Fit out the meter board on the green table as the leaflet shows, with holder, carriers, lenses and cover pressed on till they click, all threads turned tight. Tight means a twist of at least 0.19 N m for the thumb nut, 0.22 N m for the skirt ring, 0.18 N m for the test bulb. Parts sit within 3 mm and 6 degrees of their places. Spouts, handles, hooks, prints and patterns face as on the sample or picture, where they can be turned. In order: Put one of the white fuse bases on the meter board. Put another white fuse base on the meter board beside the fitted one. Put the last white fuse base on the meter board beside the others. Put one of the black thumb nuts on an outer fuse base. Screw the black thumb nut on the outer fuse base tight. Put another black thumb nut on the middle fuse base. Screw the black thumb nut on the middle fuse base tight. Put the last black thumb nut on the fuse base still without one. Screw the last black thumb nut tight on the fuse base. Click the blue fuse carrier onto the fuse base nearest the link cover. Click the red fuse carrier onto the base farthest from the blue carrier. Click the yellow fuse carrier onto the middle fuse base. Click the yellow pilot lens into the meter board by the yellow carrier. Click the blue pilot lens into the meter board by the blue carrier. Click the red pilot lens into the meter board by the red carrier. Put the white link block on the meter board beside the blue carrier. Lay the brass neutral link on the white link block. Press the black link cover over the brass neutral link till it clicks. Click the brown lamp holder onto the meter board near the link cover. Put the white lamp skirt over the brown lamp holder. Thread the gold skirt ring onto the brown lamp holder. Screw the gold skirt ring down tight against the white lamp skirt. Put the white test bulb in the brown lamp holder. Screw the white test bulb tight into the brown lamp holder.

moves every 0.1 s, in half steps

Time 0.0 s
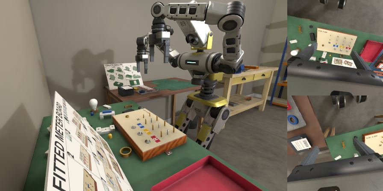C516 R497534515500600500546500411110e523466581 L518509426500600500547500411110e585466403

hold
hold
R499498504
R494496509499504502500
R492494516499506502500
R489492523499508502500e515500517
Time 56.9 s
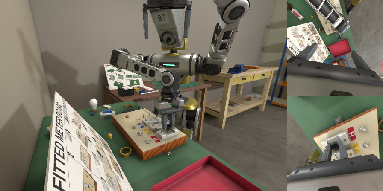C516 R524576384500600500402500479022e471504429 L518487370500600500600500491110e580460394

R500500500500608500500
R500500500502608499500
R500500500502606499500
R500500500500606500500
R500500500500608500500
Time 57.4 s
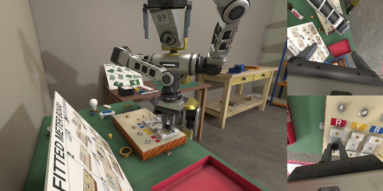C516 R524576384499600500427500569022e472502429 L518487370500600500600500491110e580460394

R500500500500608500500
R500500500500606500500
R500500500500606500500e510480500
R500500500500608500500
R500500500500600500500
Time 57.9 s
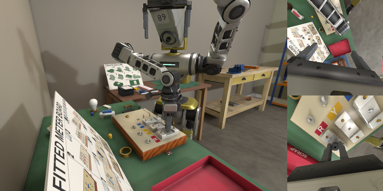C516 R524576384500600500517500599022e474497429 L518487370500600500600500491110e580459394

R500500500500564500500
hold
hold
hold
R500500500500500500510
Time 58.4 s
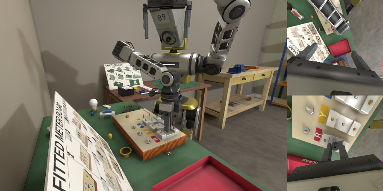C516 R524576384500600500543500590022e475496429 L518487370500600500600500491110e580459394

R500500500500500500509
hold
hold
R500500500500476500500
R500500500500436500500
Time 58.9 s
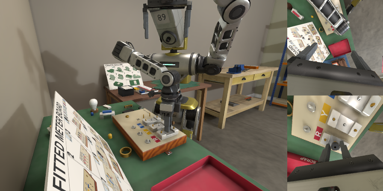C516 R524576384500600500532500595031e475496429 L518487370500600500600500491110e580459394

R500500500500406500500
R500500500500394500500
R500500500500392500500
R499500498500394500500
R499500498500394500500
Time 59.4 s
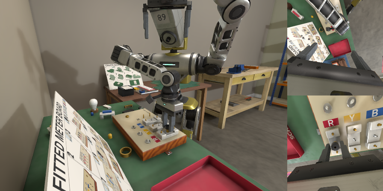C516 R524577384499600500441499581031e472500429 L518487370500600500600500491110e580459394

R500500500500394500500
R500500500500392500500
R500500500500392500500
R500500500500394500500
R500500500500394500500
